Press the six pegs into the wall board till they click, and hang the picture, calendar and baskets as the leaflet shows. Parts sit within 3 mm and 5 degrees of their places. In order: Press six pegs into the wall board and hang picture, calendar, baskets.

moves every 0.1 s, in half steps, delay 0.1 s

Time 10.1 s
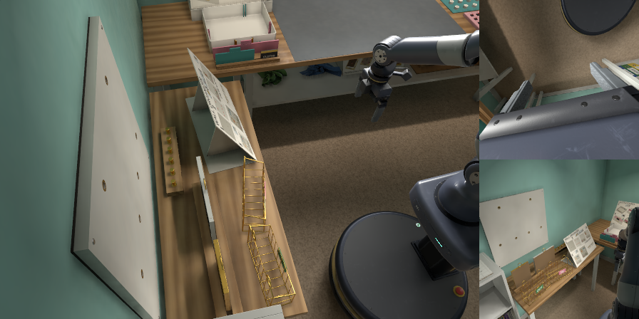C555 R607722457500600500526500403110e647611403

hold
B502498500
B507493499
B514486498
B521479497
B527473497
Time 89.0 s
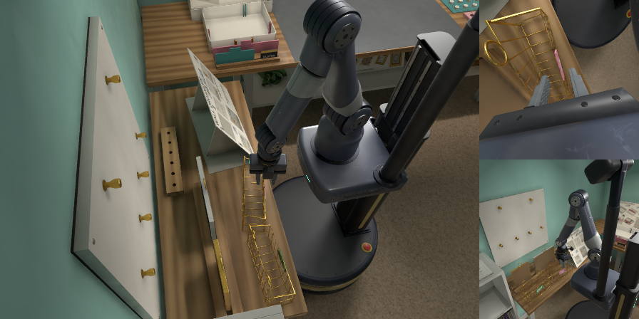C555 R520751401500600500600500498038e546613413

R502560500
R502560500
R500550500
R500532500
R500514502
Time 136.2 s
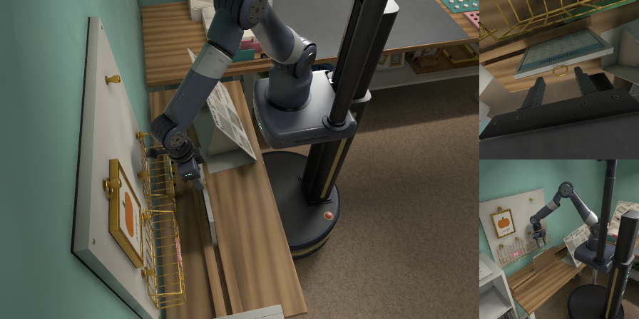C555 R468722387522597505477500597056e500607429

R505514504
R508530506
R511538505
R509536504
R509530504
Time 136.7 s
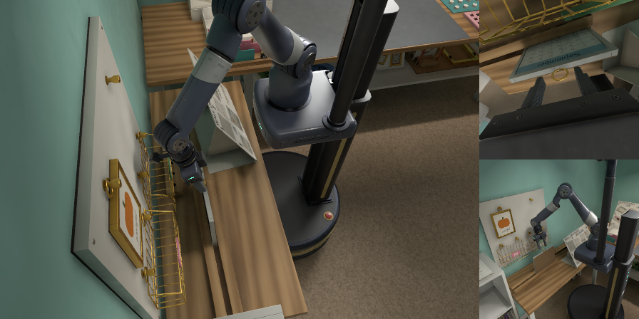C555 R470728387522597505477500597056e498610426

R506520505500502500500
R503510503
hold
hold
R501498503500500500460
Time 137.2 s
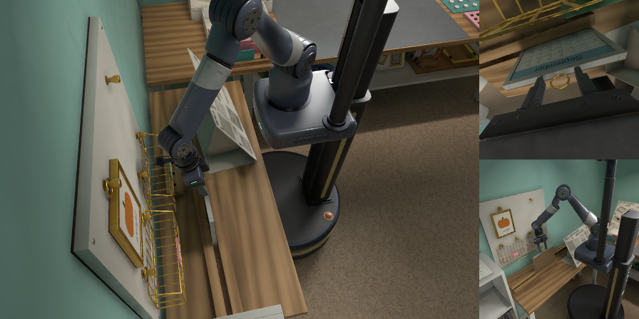C555 R471733388522597505478500598056e497612425

R501498503500500500460
R501498503499500502460
R501498503499500502460
R501498503500500500465
hold
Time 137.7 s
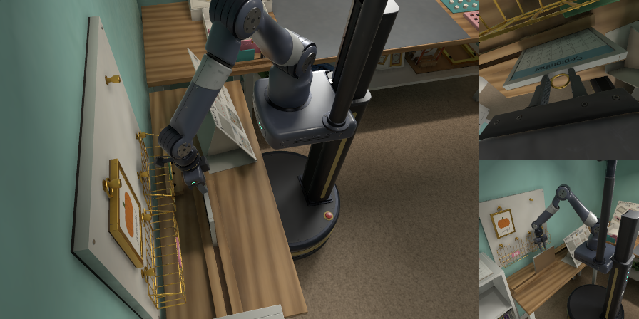C555 R471733388522598505478500598035e497611425

R501496503
R501482503
R502462501
R502440501
R504422502500504500500
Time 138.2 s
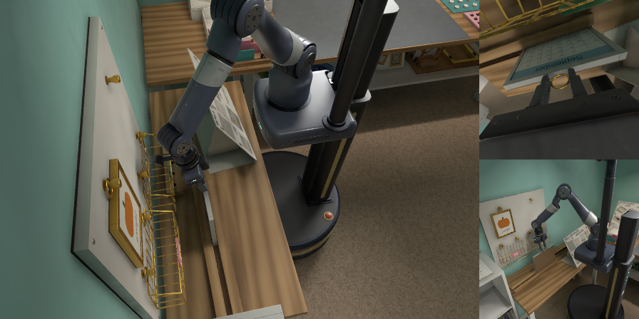C555 R471727388522597505478500598035e500608428

R505408503498516499500
R507402503498528499500
R509404504500534500500
R508410502500536500500
R508410502500536500500
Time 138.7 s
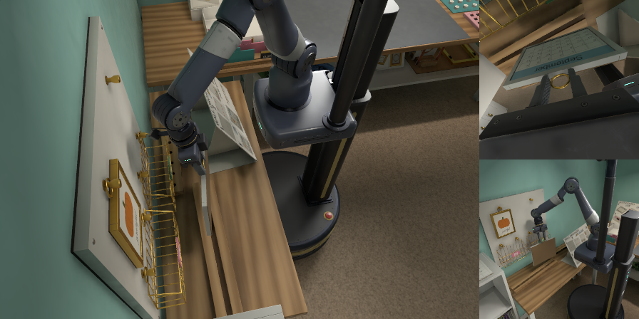C555 R472703388522597500500500600035e510597439

R508412502500536500500
R508414502498536499500
R507414503498536499500
R506418505500536500500
R505420503500536500500
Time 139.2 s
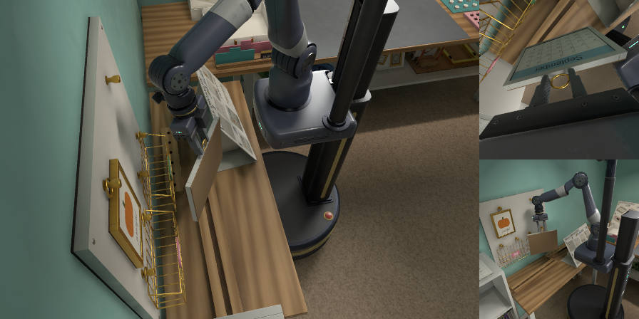C555 R474680388521597492534500594035e519591449

R505422503498536499500
R505422503498536499500
R505424504500536500500
R503426503500536500500
R503430503500536500500
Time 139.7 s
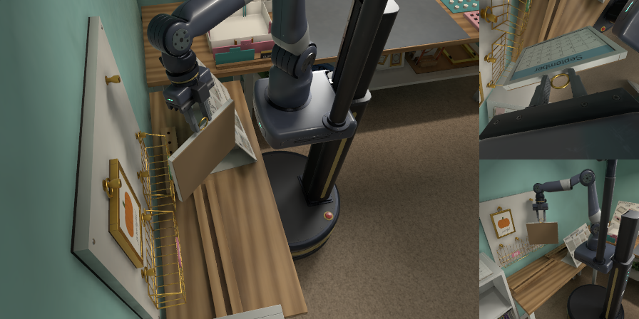C555 R475659388518597486565499576035e525588456

R502434505500536500500
R500436504499536502500
R498436504497536501500
R500440504498536499500
R499444506500536500500
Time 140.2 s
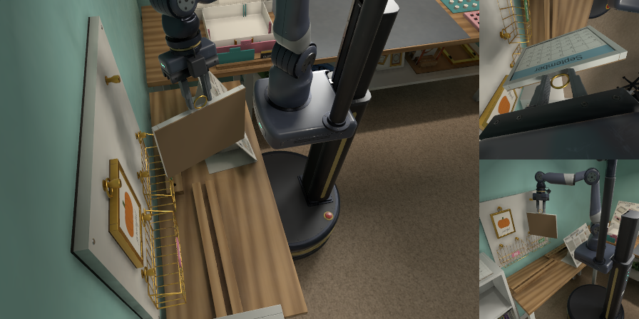C555 R475642389511597480587500549035e529587460

R497448505500536500500
R496450505498536499500
R495454506497536501500
R494458508500536500500
R492464507500536500500
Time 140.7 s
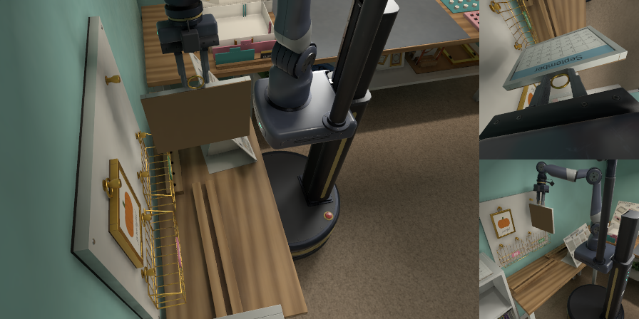C555 R474629390504597478599500516035e531586462

R489468506500536500500
R486472507500536500500
R483478508500534500500
R481482507497536501500
R480484506497536501500
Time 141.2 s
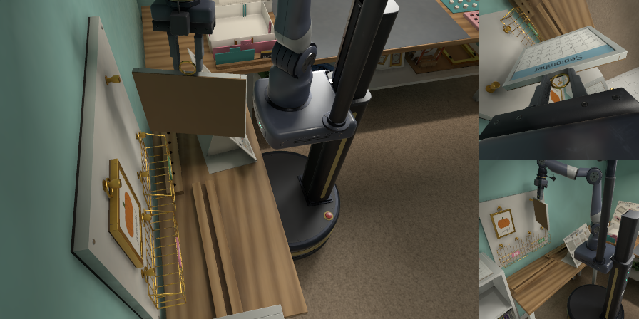C555 R470622391496598478598500482035e531587462

R477486507500536500500
R474490508500536500500
R472492507500536500500
R474496508500536500500
R470500508500536500500
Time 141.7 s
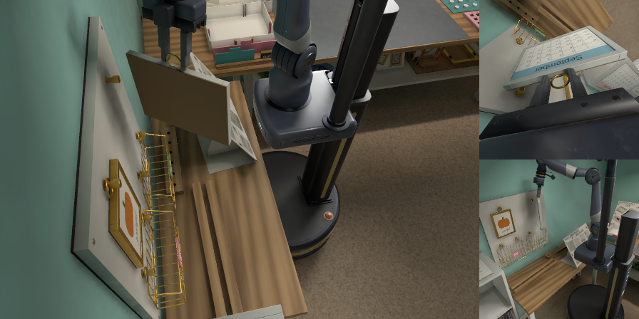C555 R464619392489597481586500450035e528587460

R470500508498536499500
R468504507498536499500
R468506507500536500500
R465508508500536500500
R465508508499536502500
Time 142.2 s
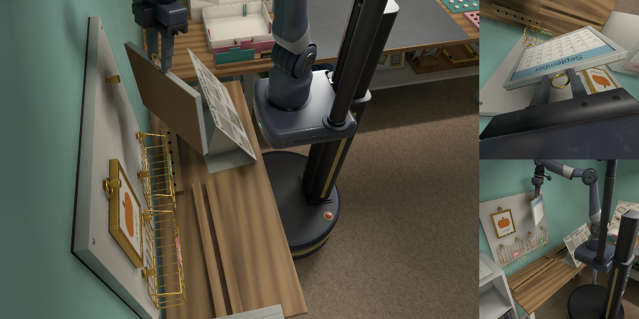C555 R455621394483597486564500423035e524588457

R465512508499536502500
R465512508500536500500
R464514507500534500500
R466514507500532500500
R472512507500526500500
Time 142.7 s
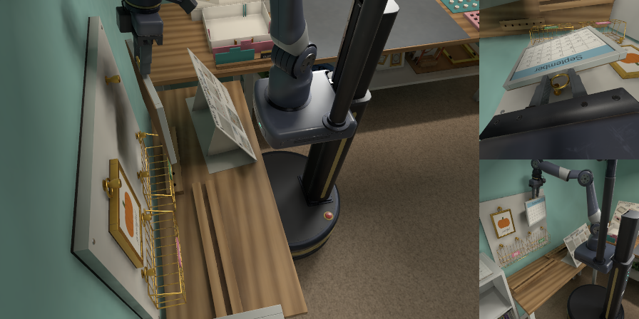C555 R445625395479597492535500406035e519590453

R479508508500520500500
R484506506500516500500
R491502505500510500500
R498500504
R501498503
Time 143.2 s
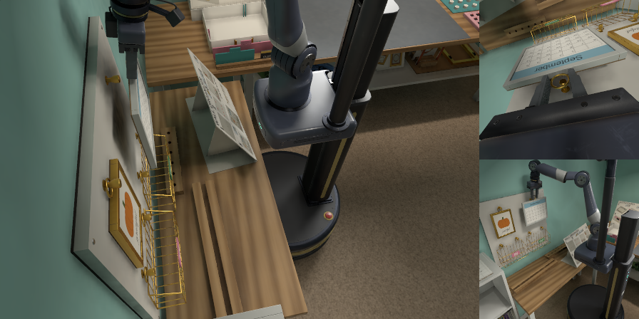C555 R440628396478597496520500402035e516591451

hold
hold
R495512502
R487524499499502502500
R481524498
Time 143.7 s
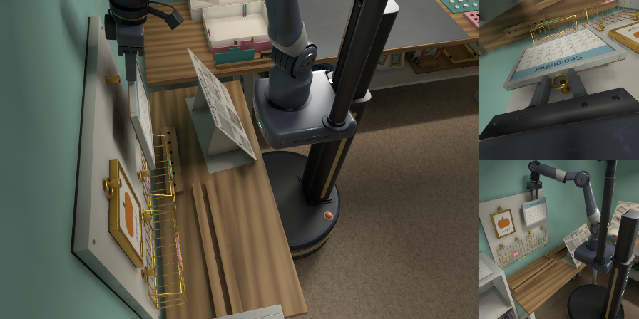C555 R438631395477597496519500402035e516592451

R479514497
R477504498
R478498499
R478498499
R478498499
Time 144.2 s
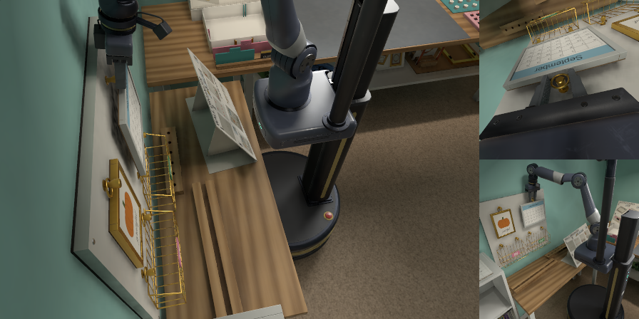C555 R432633394477597496519500402035e511594448

R485504500
R491510500
R493510501
R493504501
hold
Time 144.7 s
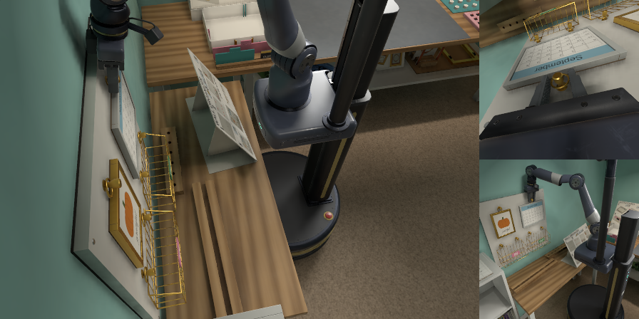C555 R429636393478597496519500402035e508596446

R499498502
hold
hold
R501498503500500500500
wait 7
R501498503500500500521
hold
hold
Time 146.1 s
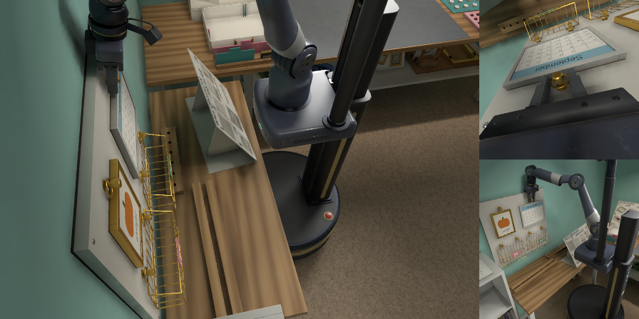C555 R428635394478597496519500402043e508596446

hold
hold
hold
R505500503
R521500507497500501500
R543498511
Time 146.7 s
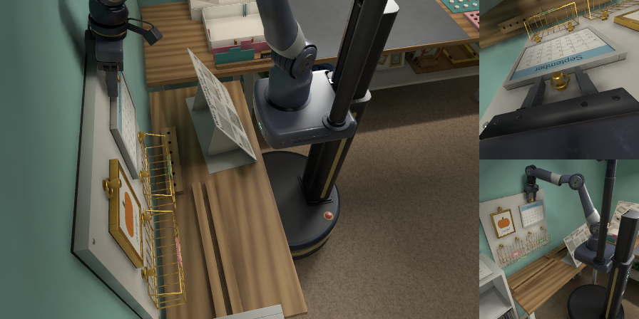C555 R429636393478597496519500402056e510595447

R569496516
R587498520
R595498524
R590498524
R579500519
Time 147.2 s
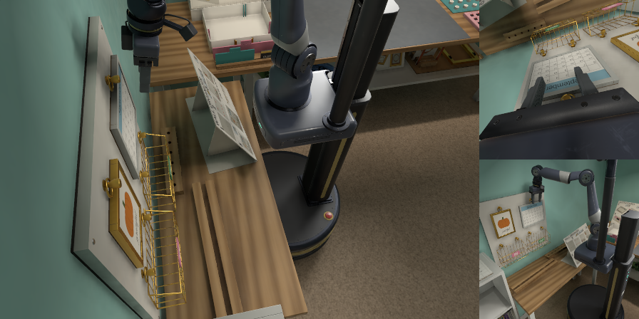C555 R450636398477597495519499402056e527587459

R560500514
R529498509
R509498504
R501500503
hold
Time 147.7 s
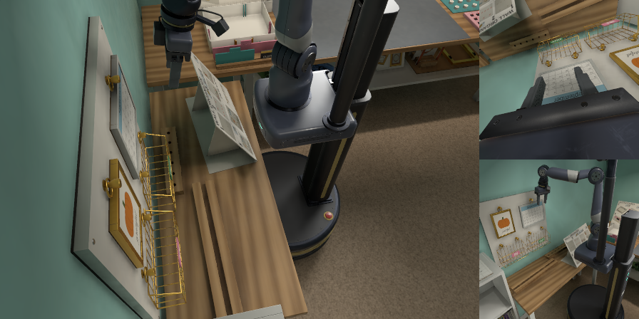C555 R460635400477597495519499402056e533586463

hold
hold
hold
hold
hold
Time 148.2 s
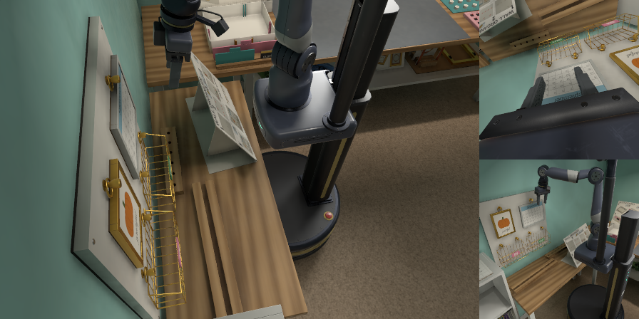C555 R460636400477597495519499402056e533586463

hold
hold
hold
hold
hold
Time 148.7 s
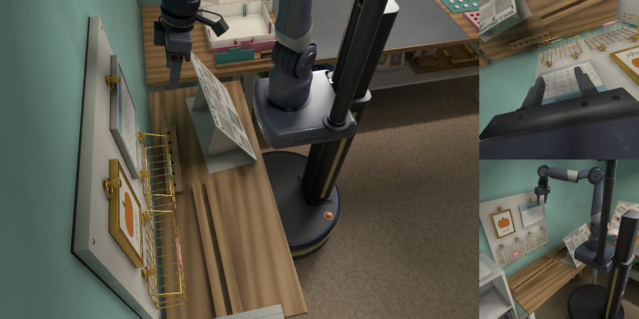C555 R460636400477597495519499402056e533586463

done
